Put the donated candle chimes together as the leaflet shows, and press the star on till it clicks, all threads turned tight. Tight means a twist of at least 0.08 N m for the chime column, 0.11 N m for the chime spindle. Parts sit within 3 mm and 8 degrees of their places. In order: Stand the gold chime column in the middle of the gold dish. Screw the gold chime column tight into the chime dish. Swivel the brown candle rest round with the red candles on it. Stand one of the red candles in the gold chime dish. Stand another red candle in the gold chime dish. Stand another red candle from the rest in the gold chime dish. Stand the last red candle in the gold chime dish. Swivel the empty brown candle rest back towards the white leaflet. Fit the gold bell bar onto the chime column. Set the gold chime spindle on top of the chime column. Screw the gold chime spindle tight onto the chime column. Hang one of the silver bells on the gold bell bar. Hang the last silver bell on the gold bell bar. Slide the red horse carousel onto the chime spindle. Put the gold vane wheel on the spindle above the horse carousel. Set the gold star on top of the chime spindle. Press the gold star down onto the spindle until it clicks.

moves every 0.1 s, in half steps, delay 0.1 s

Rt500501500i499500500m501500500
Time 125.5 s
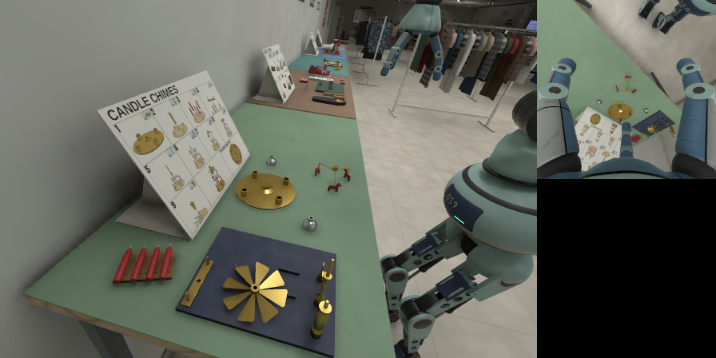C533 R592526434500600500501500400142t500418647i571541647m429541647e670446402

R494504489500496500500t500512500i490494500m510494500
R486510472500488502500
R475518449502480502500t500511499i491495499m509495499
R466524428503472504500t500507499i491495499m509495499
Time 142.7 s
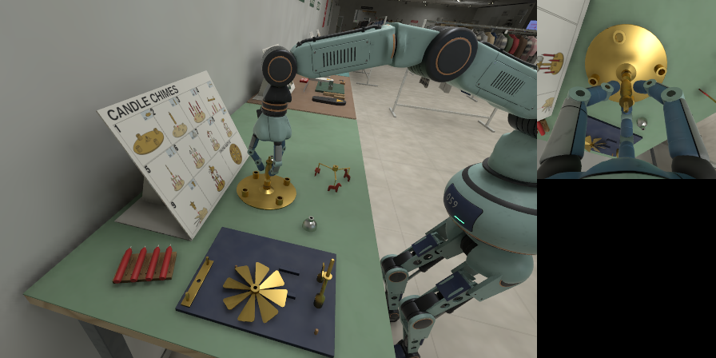C533 R503586393500600500599500484019t500483647i516509647m485509647e588511399

Rt500500499i495498500m505497500
Ri499500500m503499500
Rt500506497i495497497m504498497
Rt500510496i492495495m508496495
Rt500512495i488493493m511494493
R500500500500522500500t500511496
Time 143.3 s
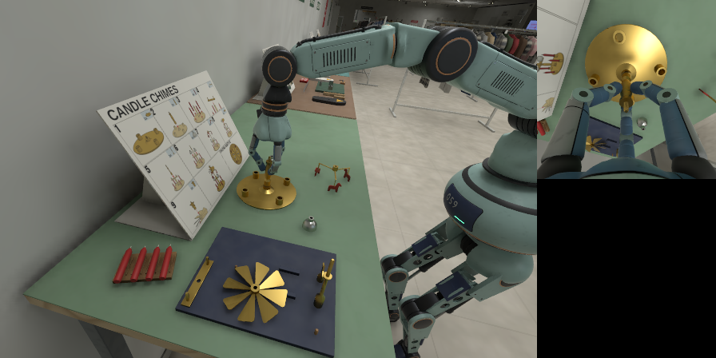C533 R503586393500600500599500484013t500485646i513507647m488507646e588511399

R500500500500570500500
R502500500500606500500t500510496
R502500500500618500500
R502500500500618500500
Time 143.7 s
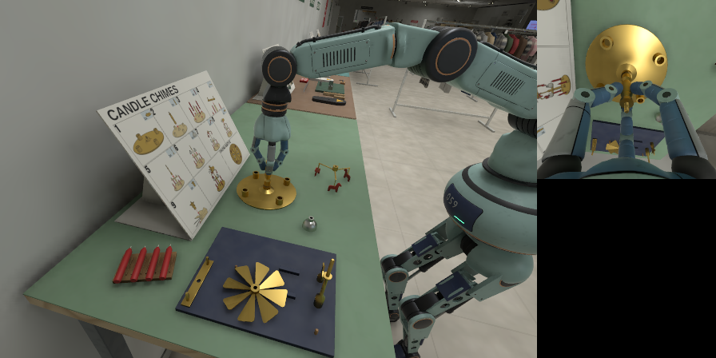C533 R503586393500600500575500434013t500485647i513507647m488507646e588510399

R502500500500620500500
R502500500500620498500
R502500500500620498500
R502500500500620500500
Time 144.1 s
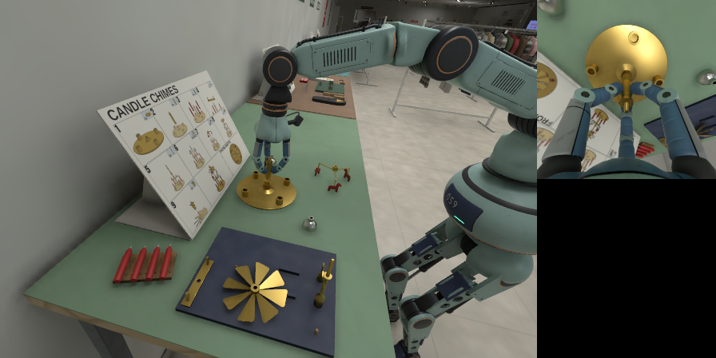C533 R503586393500600500496500400013t500486647i513507646m488507646e588511399

R502500498500620500500
R502500498500620500500
R502500498500620500500
R502500498500620500500
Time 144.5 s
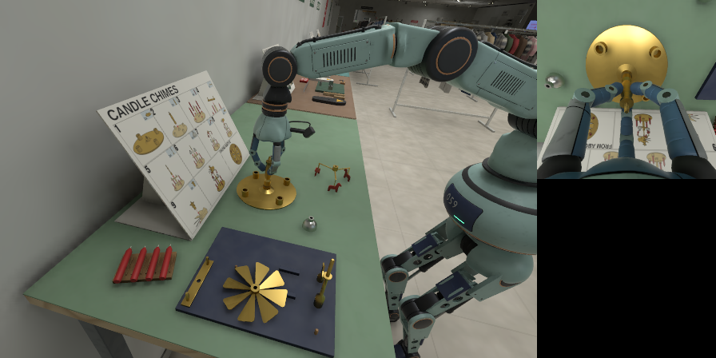C533 R503586393500600500426500433013t500486647i513508646m488508646e588510399

R500500498500618500500i490492494m510492494
R500500498500620500500
R500500498500620500500
R500500500500622500500
